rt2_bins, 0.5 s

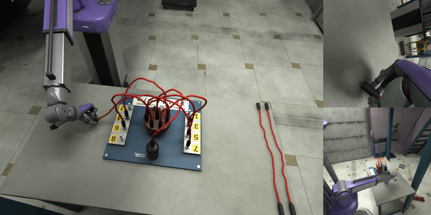R 602 256 18, 0 52 -85, -94 -29 -18, 14, tips 15 34 122, 24 65 123, 6 62 123, -8 31 78, -18 32 70. Base. Camera 1041 622 823, -57 -5 -82, -12 99 2

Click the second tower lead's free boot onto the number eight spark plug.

0 128 128 128 128 128 128 216 128 126 128 128 125 128 128 130 128 128 128 128 128 128 128 128 128 128
